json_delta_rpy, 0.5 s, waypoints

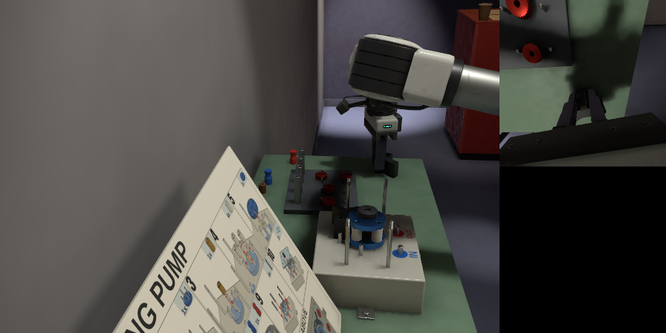R 569 -386 878, 0 1 -100, 21 -98 -1, 21. Base. Camera 645 715 1348, 19 -90 -40, -98 -18 -5

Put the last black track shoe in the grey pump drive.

{"arm": {"position": {"x": 0.3, "y": 0.2, "z": 0.2}, "rotation": {"roll": 0.0, "pitch": 0.3, "yaw": 0.0}, "grip": 0.00}, "base": {"forward": 0.1, "left": 0.0, "turn_left": 0.0}}
